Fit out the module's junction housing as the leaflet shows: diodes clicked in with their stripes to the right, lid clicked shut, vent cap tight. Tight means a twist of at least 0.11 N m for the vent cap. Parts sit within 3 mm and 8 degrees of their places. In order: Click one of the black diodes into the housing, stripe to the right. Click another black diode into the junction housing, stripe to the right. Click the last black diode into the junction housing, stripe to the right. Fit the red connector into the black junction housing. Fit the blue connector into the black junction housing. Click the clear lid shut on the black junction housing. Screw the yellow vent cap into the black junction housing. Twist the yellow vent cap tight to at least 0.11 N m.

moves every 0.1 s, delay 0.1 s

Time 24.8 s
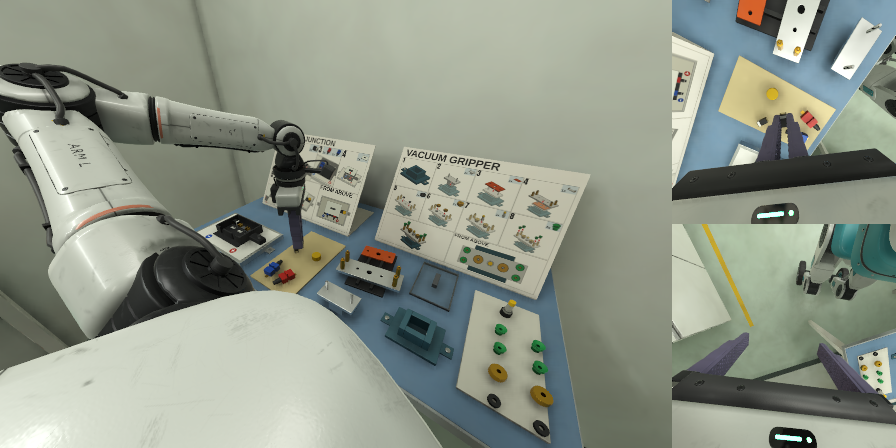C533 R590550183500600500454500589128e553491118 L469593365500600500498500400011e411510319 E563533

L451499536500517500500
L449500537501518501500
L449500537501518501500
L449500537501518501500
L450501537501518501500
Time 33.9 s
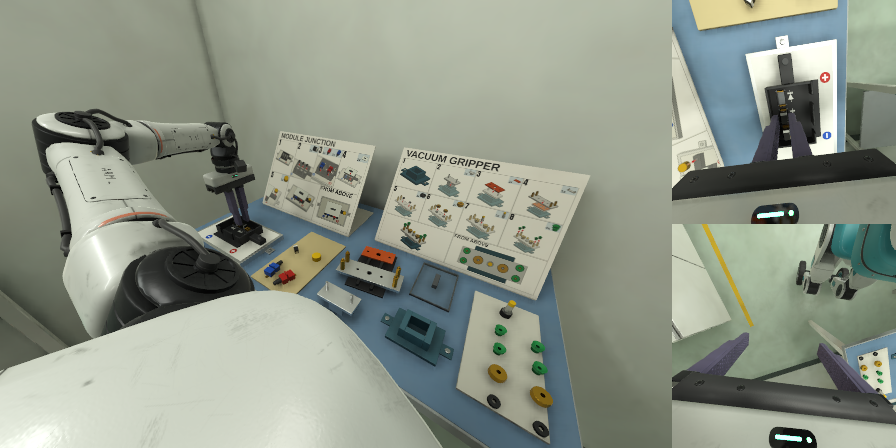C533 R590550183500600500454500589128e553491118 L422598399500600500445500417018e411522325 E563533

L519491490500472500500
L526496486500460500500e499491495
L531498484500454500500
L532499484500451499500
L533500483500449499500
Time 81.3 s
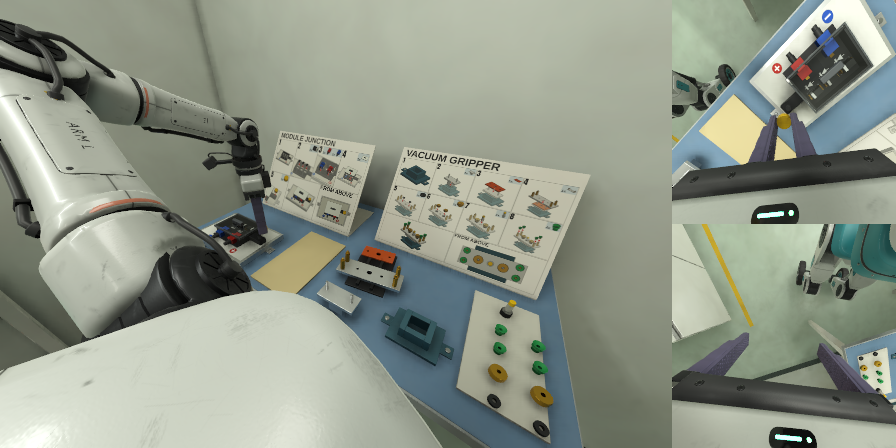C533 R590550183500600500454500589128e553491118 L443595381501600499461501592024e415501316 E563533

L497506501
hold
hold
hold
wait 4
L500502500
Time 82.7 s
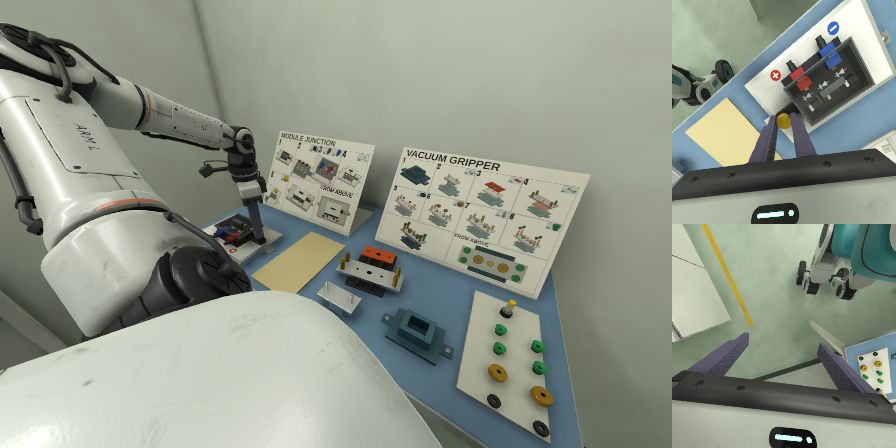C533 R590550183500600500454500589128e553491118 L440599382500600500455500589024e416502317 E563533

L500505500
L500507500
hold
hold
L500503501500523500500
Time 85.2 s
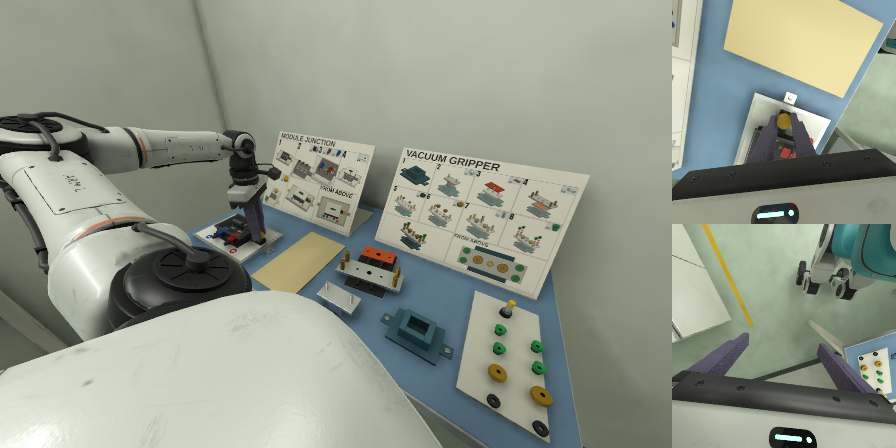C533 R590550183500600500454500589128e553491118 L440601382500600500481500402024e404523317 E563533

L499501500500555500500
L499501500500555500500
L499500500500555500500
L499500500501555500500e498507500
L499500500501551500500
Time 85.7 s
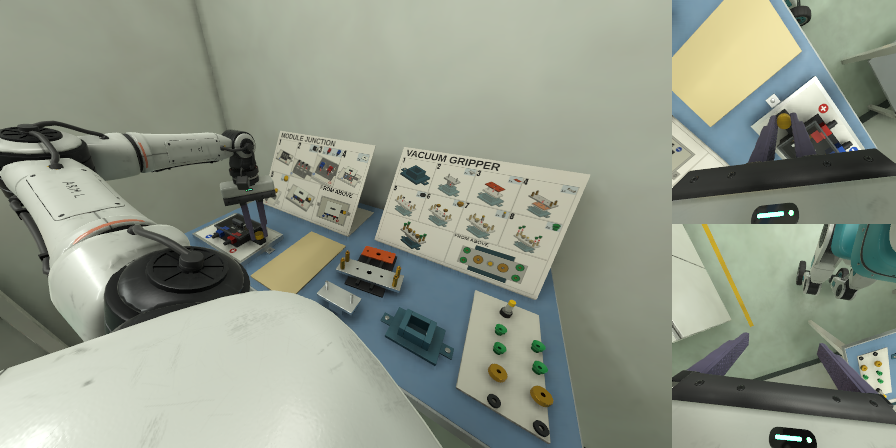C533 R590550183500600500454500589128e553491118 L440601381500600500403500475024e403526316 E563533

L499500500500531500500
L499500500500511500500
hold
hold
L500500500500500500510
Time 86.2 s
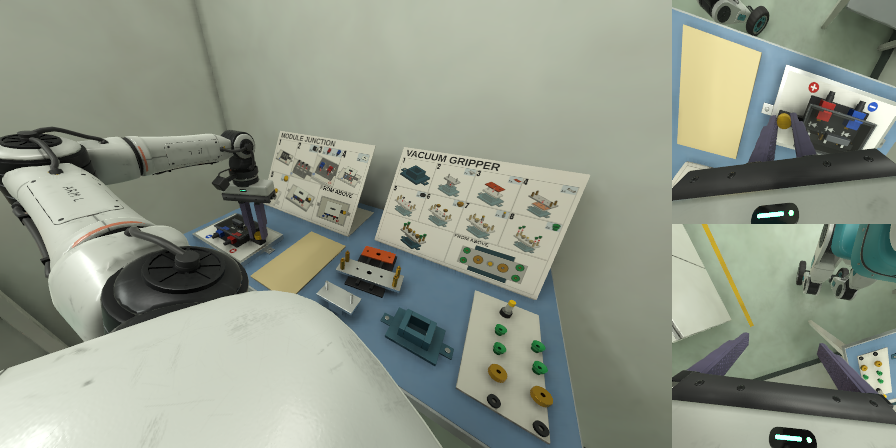C533 R590550183500600500454500589128e553491118 L440601381500600500401500514024e403527316 E563533

L500500500500500500509
hold
hold
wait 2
L500500500500496500500
L500500501500477500500
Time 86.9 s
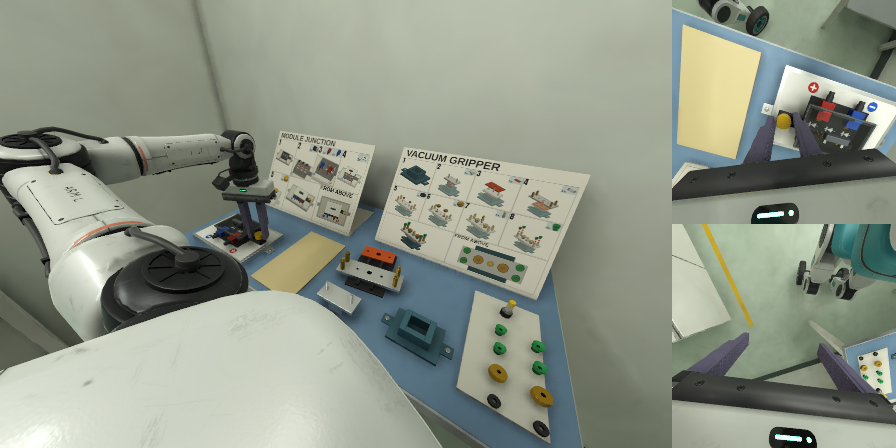C533 R590550183500600500454500589128e553491118 L440601381500600500401500514033e403527316 E563533

L500500501500456500500e501498501
L500500500500446500500
L500501500500445500500
L500500500500445500500e501496500
L500500500500444500500
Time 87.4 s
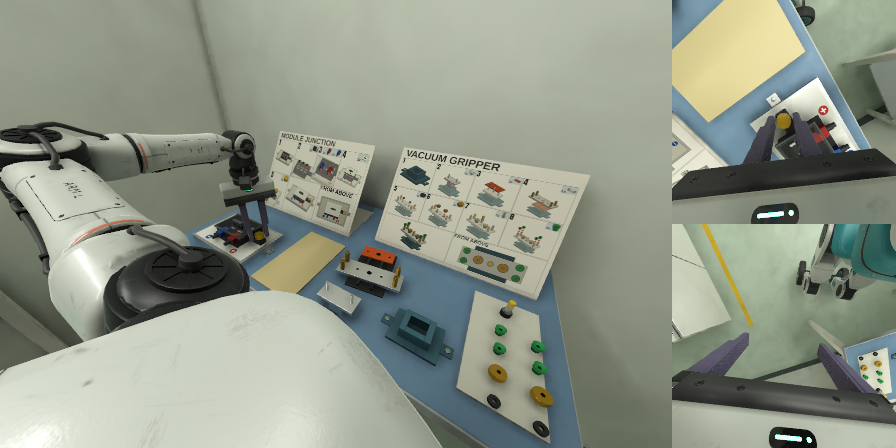C533 R590550183500600500454500589128e553491118 L440602382500600500425500434033e404525317 E563533

L500500500500444500500
L500500500500445500500
L500500500500445500500e502494500
L500500500501444500500
L500500500501444500500
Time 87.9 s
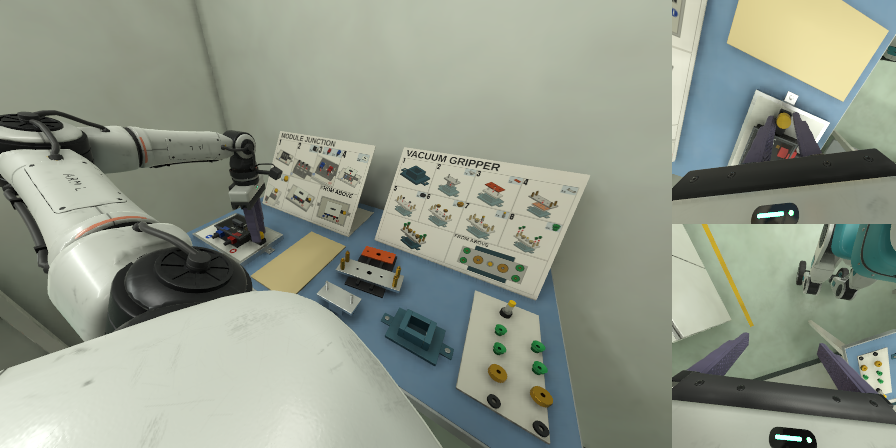C533 R590550183500600500454500589128e553491118 L440602382500600499509500400033e405522317 E563533

L500500500500445500500e502493499
L500500500500445499500
L500500500500445500500
L500499500500445500500e503493500
L500500500500444500500
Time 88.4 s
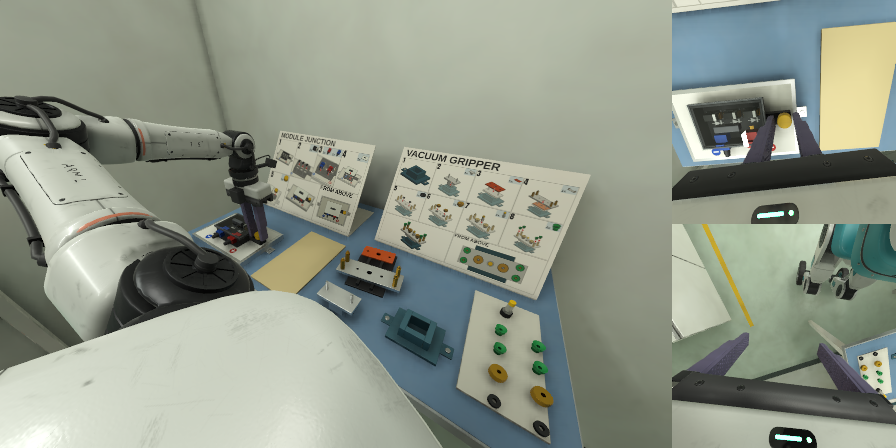C533 R590550183500600500454500589128e553491118 L440602382500600500591500458033e407517317 E563533

L500500500500444500500
L500500500500445500500
L500500500500445500500e504491500
L500500500500445500500
L500500500500445500500
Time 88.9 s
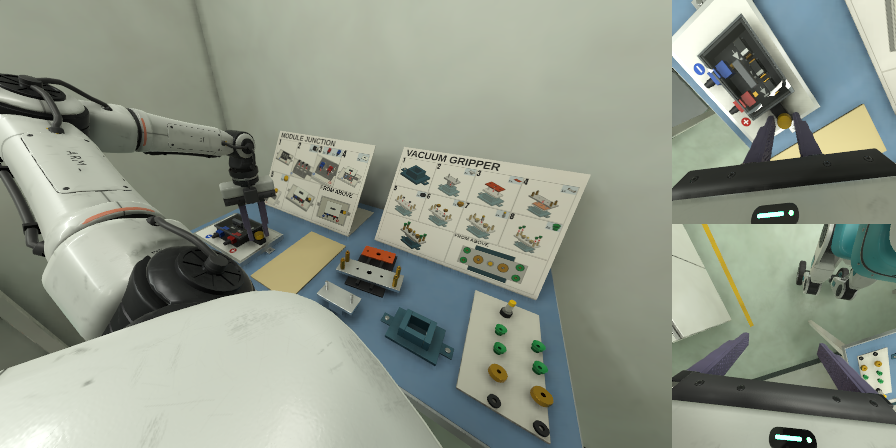C533 R590550183500600500454500589128e553491118 L440602382500600500576500565033e409511317 E563533

L500500500500448500467e506490500
L501500500500467500500
hold
hold
hold
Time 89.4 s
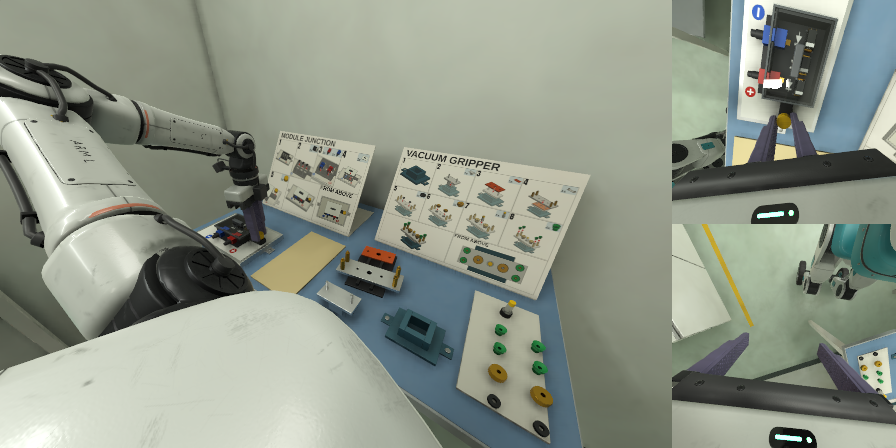C533 R590550183500600500454500589128e553491118 L440602382500600500525500597025e411508317 E563533

hold
L499500500500523500500
L500500500500547500500
L500500500500556500500e492513499
L500500500500556500500
L500500500500556500500
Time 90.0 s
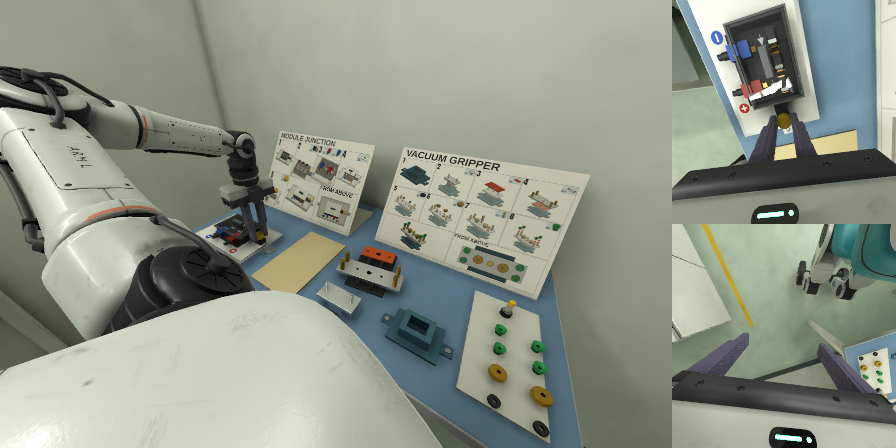C533 R590550183500600500454500589128e553491118 L440602382500600500580500561025e409513317 E563533

L500500500501556500500
L500500500500556500500e494511499
L499500500500556500500
L500500500500556500500
L500500500500556500500e496510499
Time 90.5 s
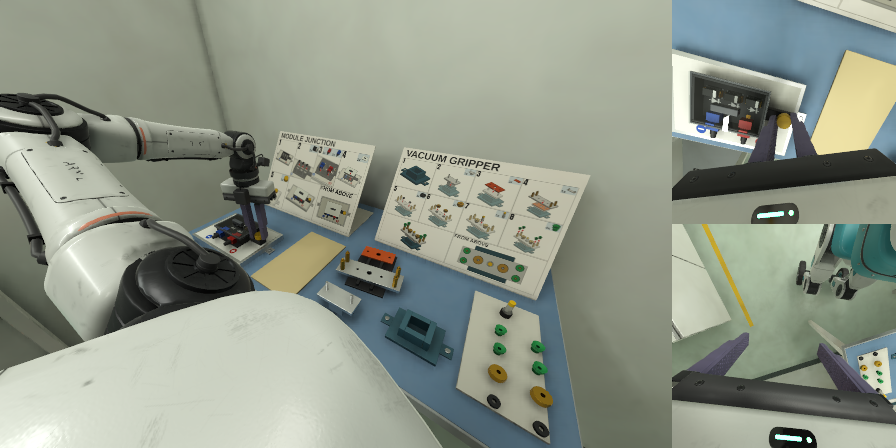C533 R590550183500600500454500589128e553491118 L440602382500600500596500471025e406517317 E563533

L500500500500556500500
L500500500500556500500
L500500500500556500500
L499500500500556500500e497509500
L499500500500556500500
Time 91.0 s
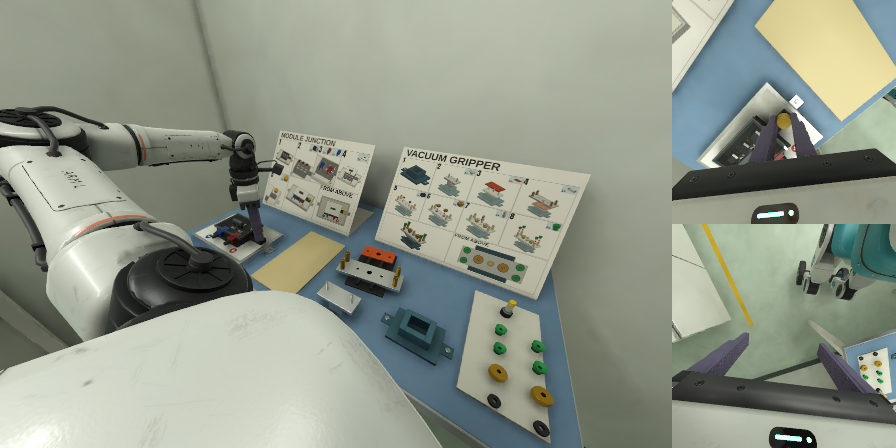C533 R590550183500600500454500589128e553491118 L440602382500600500511500401025e404522316 E563533

L499500500500556500500
L500500500500556500500
L500500500500556500500e497508499
L500500500500556500500
L500500500500556500500
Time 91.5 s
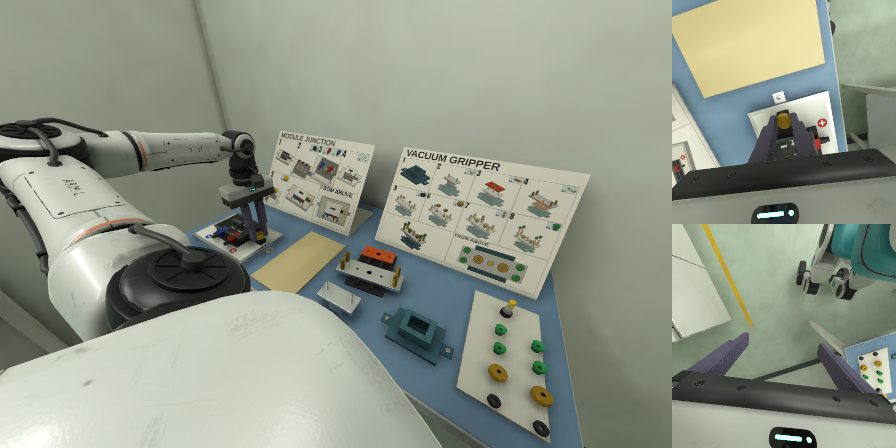C533 R590550183500600500454500589128e553491118 L440602382500600500426500433025e404525316 E563533

L499500500500556500500e499506501
L499500500500553500500
L500500500500533500500
L500500500500512500500
hold
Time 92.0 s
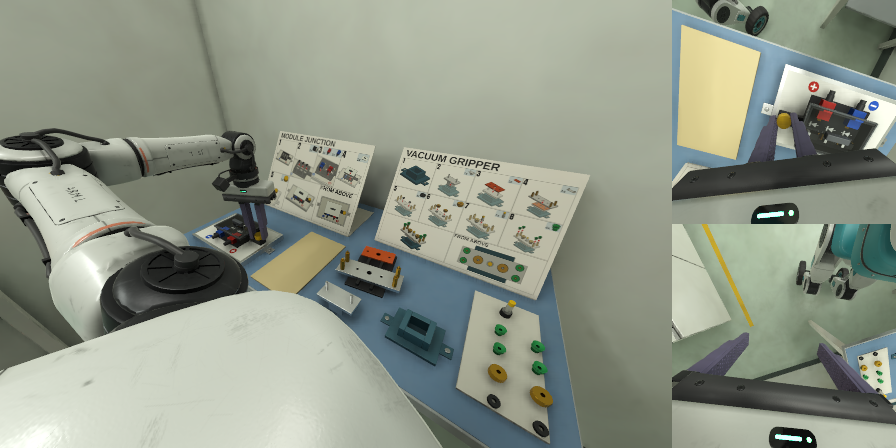C533 R590550183500600500454500589128e553491118 L440602382500600500402500517025e403528317 E563533

hold
L499500500500500500510
L499500500500500500508
hold
hold
hold
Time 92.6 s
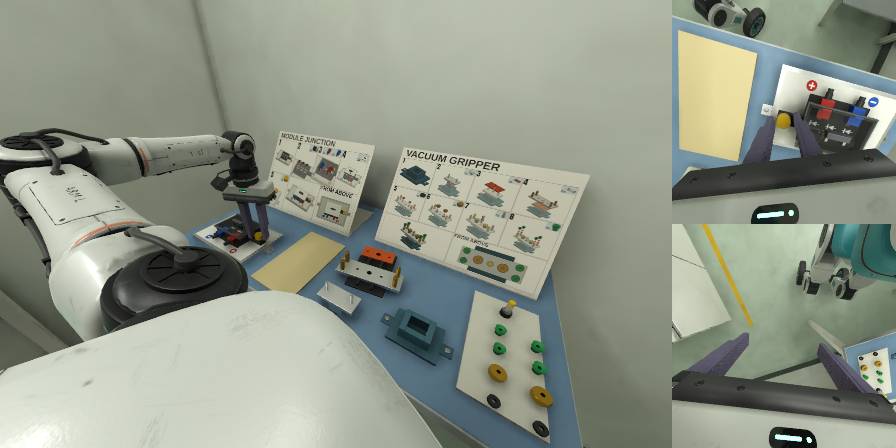C533 R590550183500600500454500589128e553491118 L440602382500600500402500519035e403528317 E563533

L501500500
L501500500500496500500
L501500500500476500500
L501500500500455500500e500498499
L500500500500445500500
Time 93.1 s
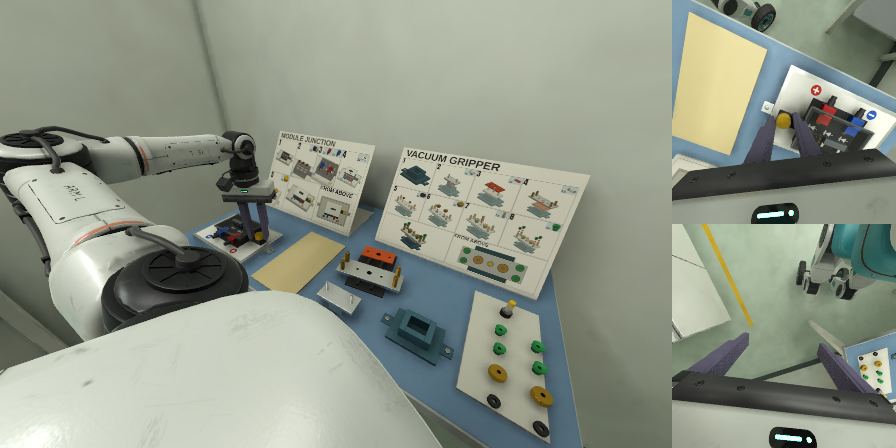C533 R590550183500600500454500589128e553491118 L440602382500600500401500485033e403527317 E563533

L500500500500443500500
L500500500500443500500e501495500
L500500500500444500500
L500500500500444500500
L500500500500443500500e501495499
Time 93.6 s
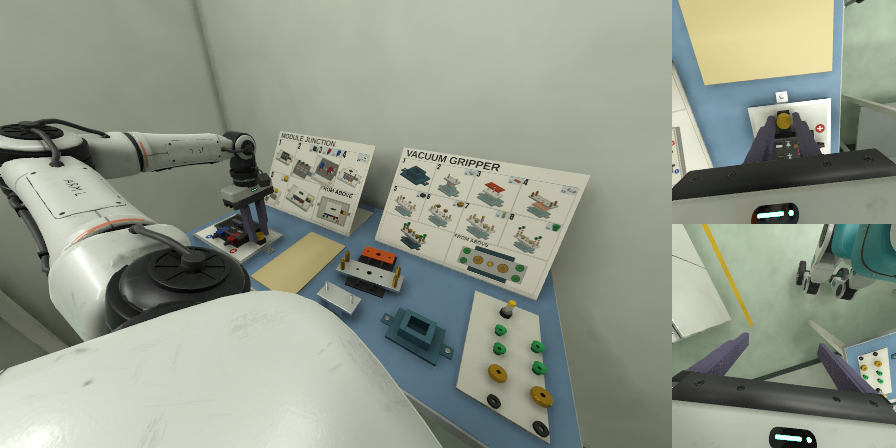C533 R590550183500600500454500589128e553491118 L440602382500600500465500406033e404524317 E563533

L500499500500443500500
L500499500500443500500
L500500500501443500500
L499500500501443500500e501495499
L500500500500444499500
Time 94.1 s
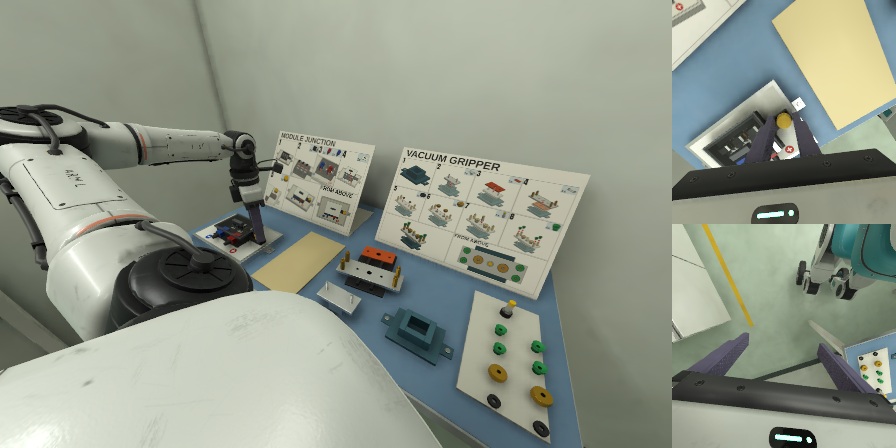C533 R590550183500600500454500589128e553491118 L440602382499600500558500418033e405520317 E563533

L500500500500444499500
L500500500500443500500
L501500500500443500500
L500500500500444500500e504492501
L499500500500444500500
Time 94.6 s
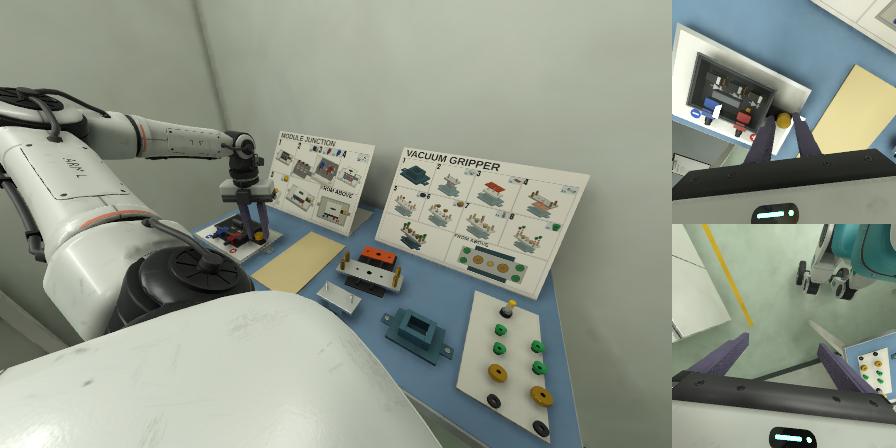C533 R590550183500600500454500589128e553491118 L440602382500600500599500511033e407515317 E563533

L499500500500443500500
L500500500500443500500e506490501
L501500500500443500500
L500500500500447500467
L500500500500467500500
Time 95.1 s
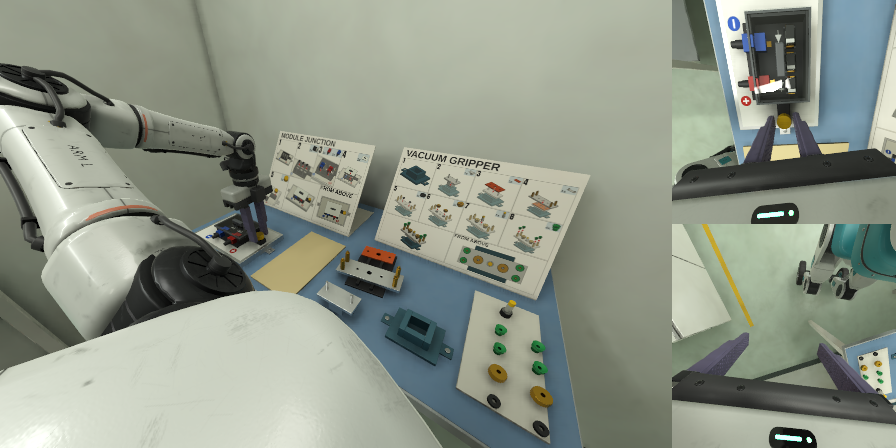C533 R590550183500600500454500589128e553491118 L440602382500600500539500592033e410510317 E563533

hold
hold
L500500500500500500500
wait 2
L500500500500524500500e495508499
L500500500500548500500
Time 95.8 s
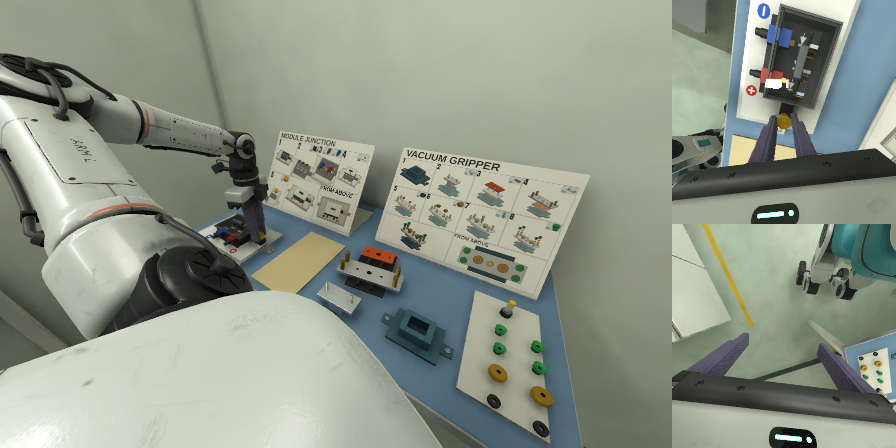C533 R590550183500600500454500589128e553491118 L440602382500600500534500594025e411509317 E563533

L500500500500556500500
L500500500500556500500
L500500500500557500500e493513500
L500500500500557500500
L500500500500557500500
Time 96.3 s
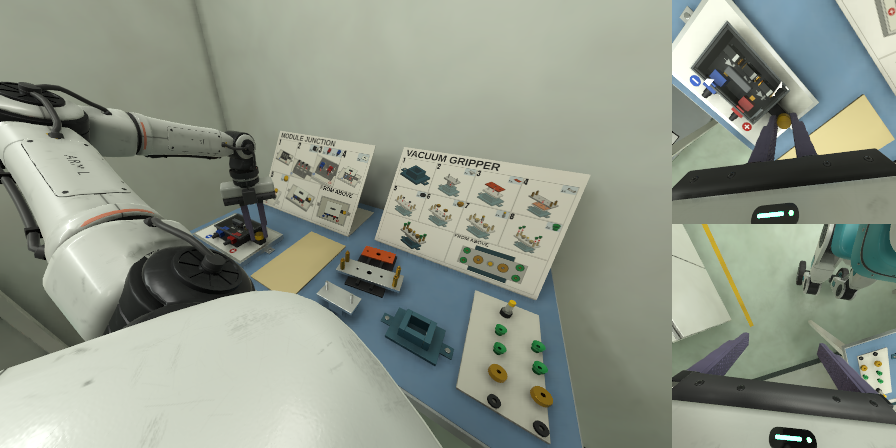C533 R590550183500600500454500589128e553491118 L440602382500600500599500516025e407515317 E563533

L500500500500557500500
L500500500500556500500e495511499
L499500500500554500500
L499500500500541500500
L499500500500527500500
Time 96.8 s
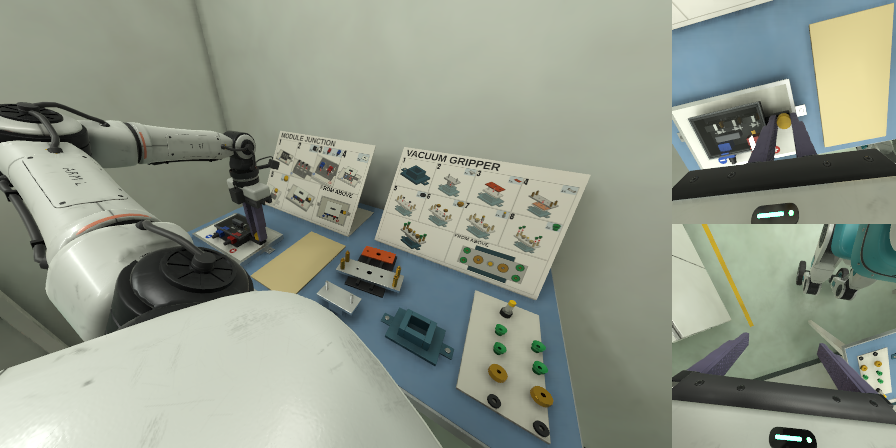C533 R590550183500600500454500589128e553491118 L440602382500600500573500432025e406519317 E563533

L499500500500520500500
L499500500500519500500
L499500500500519500500
L499500500500521500500
L499500500500534500500e497507499
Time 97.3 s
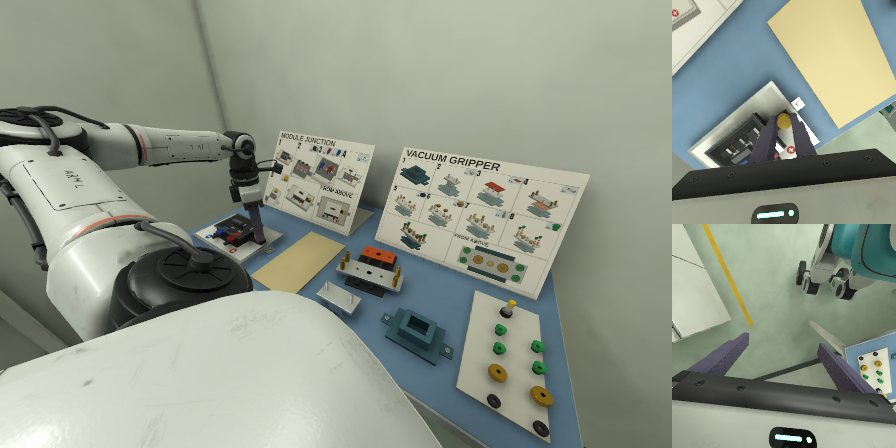C533 R590550183500600500454500589128e553491118 L440602382500600500537500407025e405521317 E563533

L499500500500548500500
L499500500500555500500
L499500500500557500500
L499500500500557500500e497508499
L499500500500556500500
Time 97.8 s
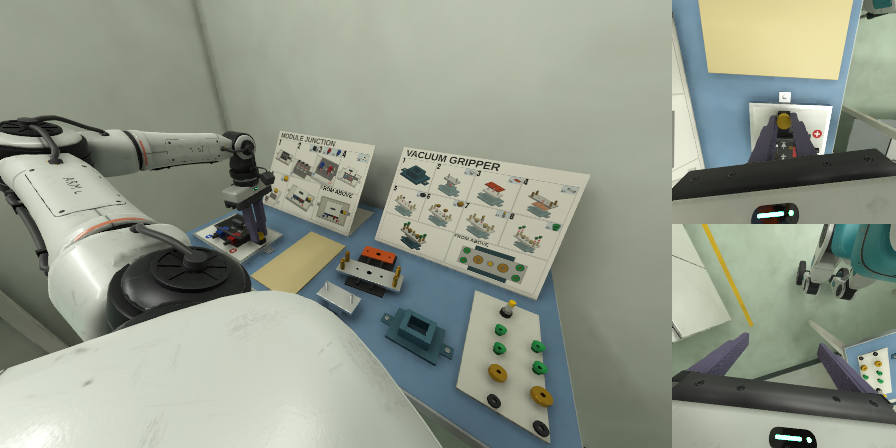C533 R590550183500600500454500589128e553491118 L440602382500600500442500419025e404525316 E563533

L499500500500556500500
L499500500500557500500e498506499
L499500500500557500500
L499500500500553500500
L500500500500533500500
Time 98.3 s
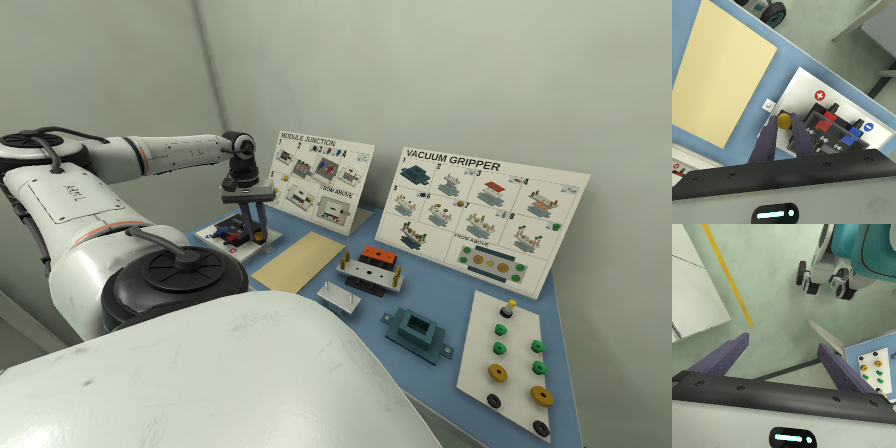C533 R590550183500600500454500589128e553491118 L440602381500600500400500500025e403527317 E563533

L500500500500512500500
hold
hold
L500500500500500500510
L500500500500500500508
hold
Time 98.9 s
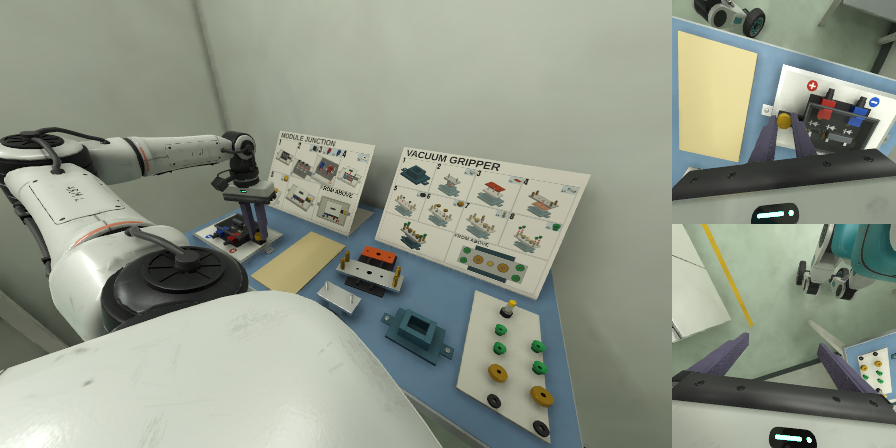C533 R590550183500600500454500589128e553491118 L440602382500600500402500520026e403527317 E563533

hold
L500500500500496500500
L500500500500476500500e499501499
L500499501500454500500
L500500500500444500500
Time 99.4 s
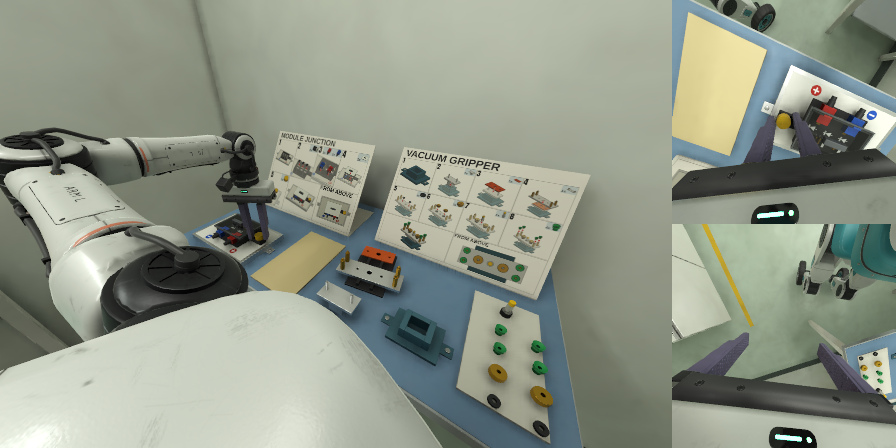C533 R590550183500600500454500589128e553491118 L440602382500600500401500484033e403527317 E563533

L500500500500442500500e501494499
L500500500500442500500
L500500500500442500500e501496500
L500500500500442500500
L500500500500442500500
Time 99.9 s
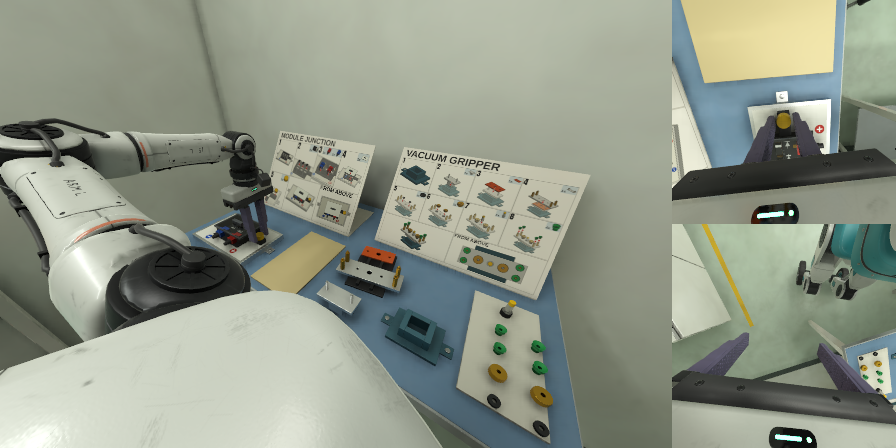C533 R590550183500600500454500589128e553491118 L440602382500600500458500409033e404525317 E563533

L500500500500442500500e501494499
L500500500501442500500
L500500500501442500500
L500499500500442500500e502493499
L500500500500442499500
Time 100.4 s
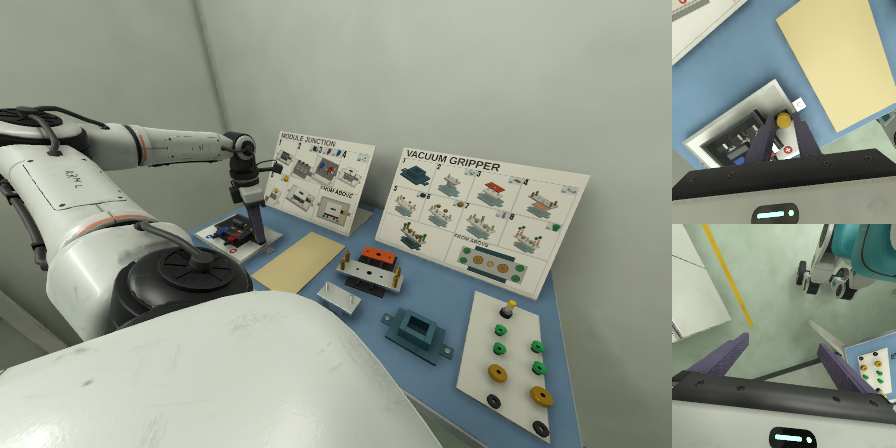C533 R590550183500600500454500589128e553491118 L440602382500600500569500428033e405520317 E563533

L500500500500442500500
L500500500500443500500
L501500500500443500500e503493500
L500500500500442500500
L500500500500442500500
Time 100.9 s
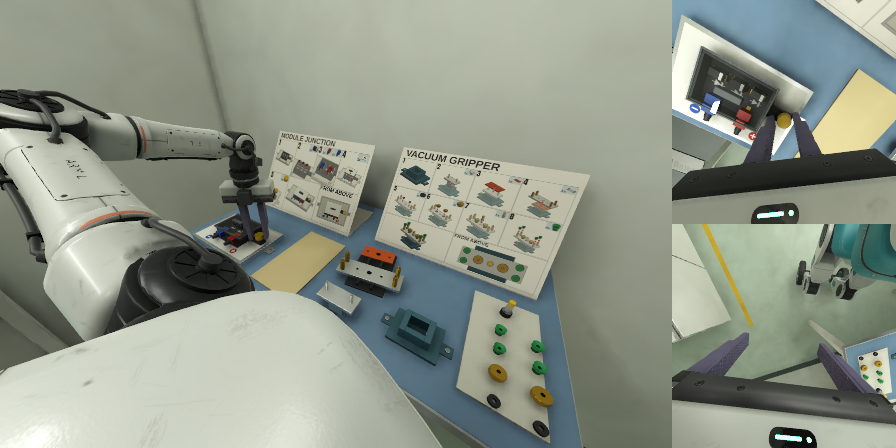C533 R590550183500600500454500589128e553491118 L440602382500600500599500517033e407516317 E563533

L499500500500442500500
L500500500500442500500e505491500
L500500500500442500500
L500500500500446500467
L500500500500467500500
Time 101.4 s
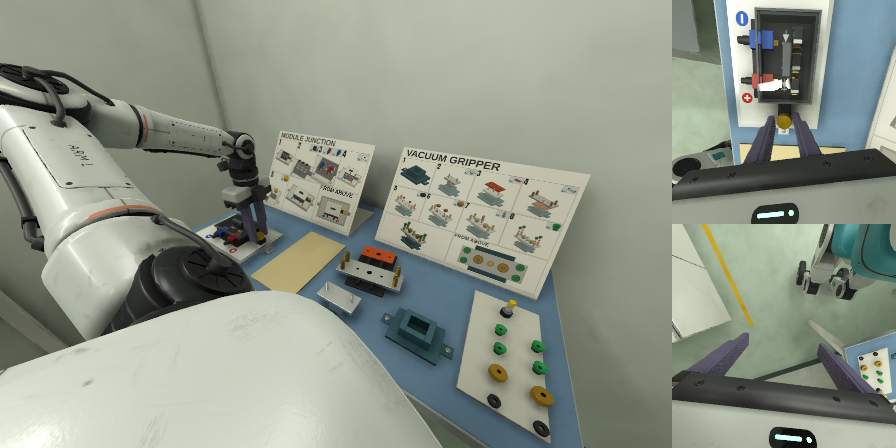C533 R590550183500600500454500589128e553491118 L440602382500600500531500595033e410510317 E563533

L500500500500488500500
hold
hold
hold
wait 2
L500500500500524500500
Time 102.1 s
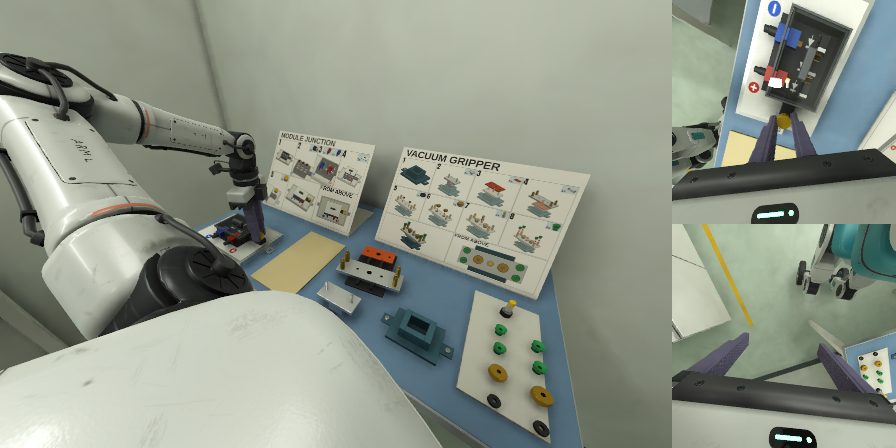C533 R590550183500600500454500589128e553491118 L440602382500600500511500599025e412508317 E563533

L500500500500548500500e492512499
L500500500500556500500
L500500500500556500500
L500500500500557500500e493512499
L500500500500557500500
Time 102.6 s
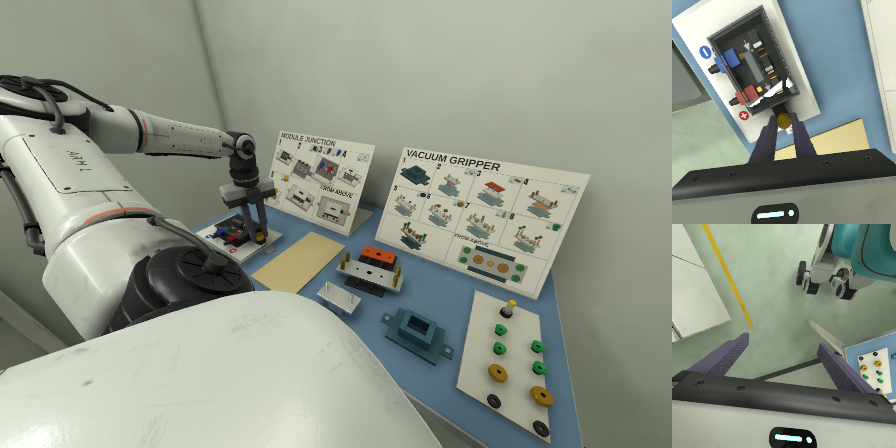C533 R590550183500600500454500589128e553491118 L440602382500600500589500545025e408514317 E563533

L500500500500557500500
L500500500500557500500
L500500500500556500500e495511499
L499500500500556500500
L499500500500557500500
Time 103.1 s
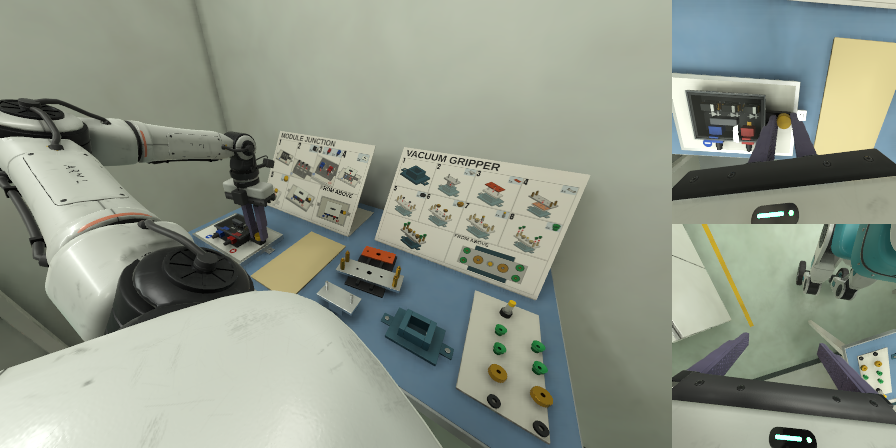C533 R590550183500600500454500589128e553491118 L440602382500600500583500444025e406519317 E563533

L499500500500557500500
L499500500500557500500e496509499
L499500500500556500500
L499500500500556500500
L499500500500557500500e497509499
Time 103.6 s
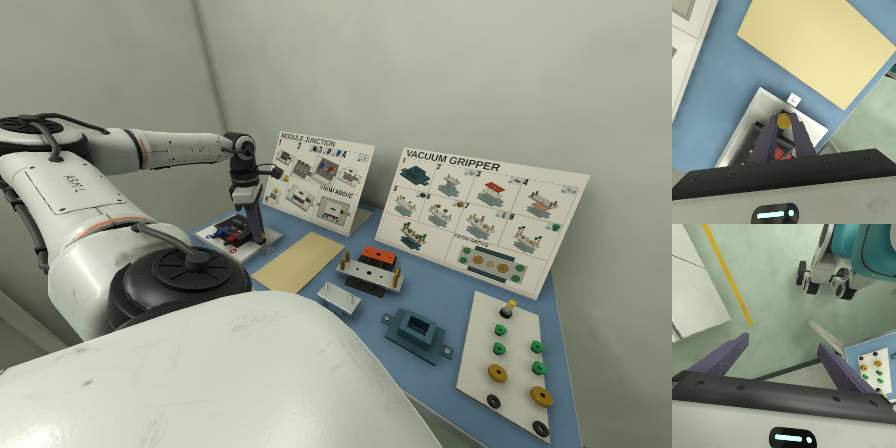C533 R590550183500600500454500589128e553491118 L440603382500600500491500400025e404523317 E563533

L499500500500557500500
L499500500500555500500
L499500500500546500500
L499500500500537500500
L499500500500533500500
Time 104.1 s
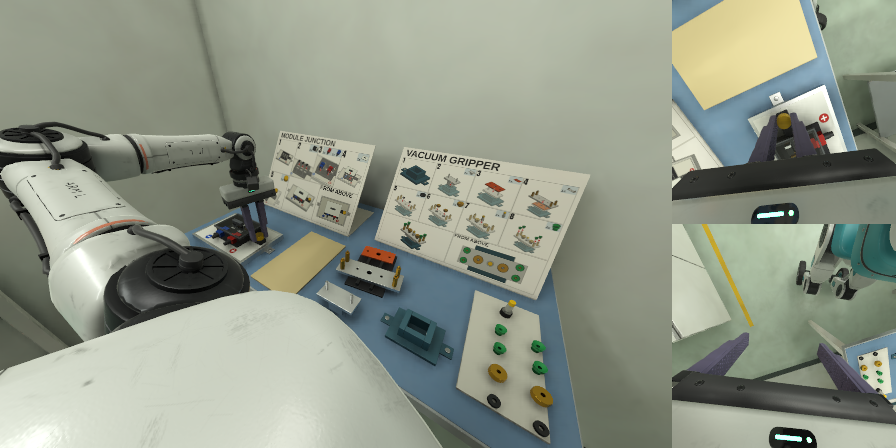C533 R590550183500600500454500589128e553491118 L440602382500600500419500441025e404526317 E563533

L499500500500532500500e498505499
L499500500500532500500
L500500500500531500500
L500500499500524500500
L500500499500515500500
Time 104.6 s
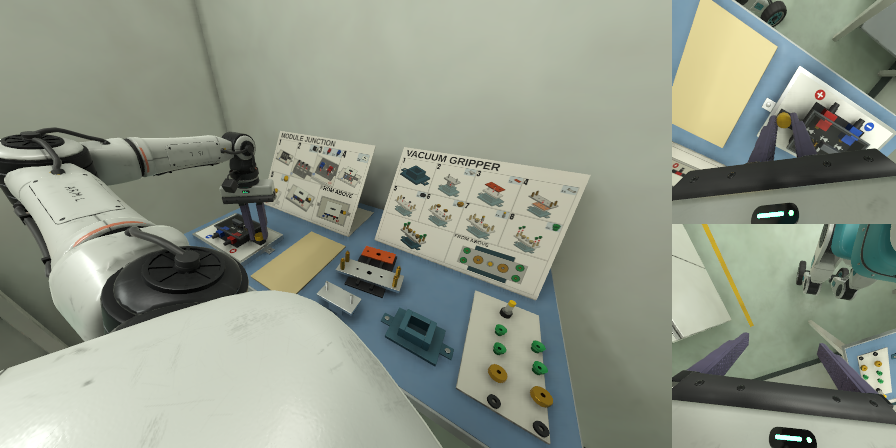C533 R590550183500600500454500589128e553491118 L440603382500600500400500494025e403527317 E563533

L499500499500511500500
L499500500500511500500
L499500499500512500500
L500500500500498500500
hold
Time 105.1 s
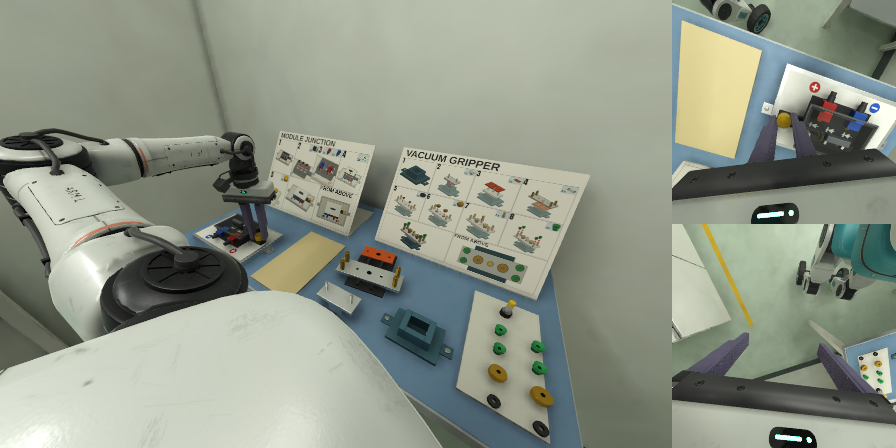C533 R590550183500600500454500589128e553491118 L440602382501600500401501513025e403528316 E563533

hold
hold
hold
L500500500500509500500
L500500500500519500500
L500500500500524500500
